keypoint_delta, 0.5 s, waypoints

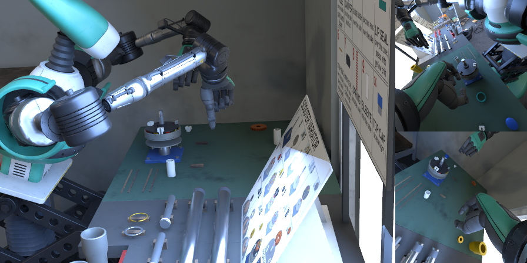R 4 453 1412, 0 100 0, 8 0 100, 8, tips 15 30 124, 15 63 126, 7 44 74, -10 40 66, -22 39 60. L -96 460 1759, -26 96 -1, 9 3 100, 13, tips 18 -27 107, 17 -67 108, 6 -44 74, -10 -40 66, -21 -39 59. Base. Camera 626, -2 32 95, 100 7 0

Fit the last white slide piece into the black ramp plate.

R500499500501501504500501495t500499500i500500500m500500500r500500500l500500500 L522563595470489431509489450t500499499i500500500m500500500r500500500l500500500 B500500500
